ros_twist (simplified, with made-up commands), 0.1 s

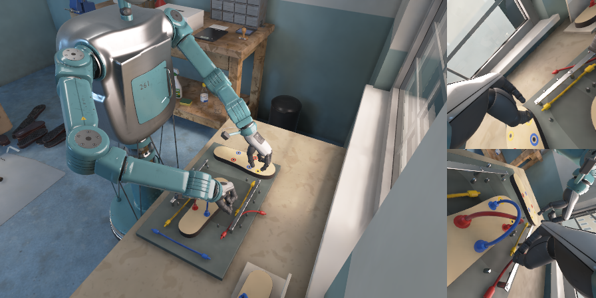R 585 -218 67, 36 0 -93, -1 100 0, 0, tips 15 40 124, 17 51 126, 6 44 69. L 597 -15 93, 0 -1 -100, -100 2 0, 11, tips 15 -28 124, 15 -65 125, 7 -44 74. Base. Camera 806 -745 817, -33 68 -65, 89 46 3

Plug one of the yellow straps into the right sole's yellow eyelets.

right_twist: {linear: {x: 0.029, y: -0.015, z: -0.077}, angular: {x: 0.00, y: 0.00, z: 0.00}}
right_gripper: {position: 0.000}
right_thumb: {thumb_x: -0.008, thumb_y: -0.009, thumb_z: 0.006}
right_index: {index_x: 0.000, index_y: 0.000, index_z: 0.000}
right_middle: {middle_x: 0.000, middle_y: 0.000, middle_z: 0.000}
left_twist: {linear: {x: 0.000, y: 0.000, z: 0.000}, angular: {x: 0.00, y: 0.00, z: 0.00}}
left_gripper: {position: 0.011}
left_thumb: {thumb_x: 0.000, thumb_y: 0.000, thumb_z: 0.000}
left_index: {index_x: 0.000, index_y: 0.000, index_z: 0.000}
left_middle: {middle_x: 0.000, middle_y: 0.000, middle_z: 0.000}
cmd_vel: {linear: {x: 0.000, y: 0.000}, angular: {z: 0.00}}
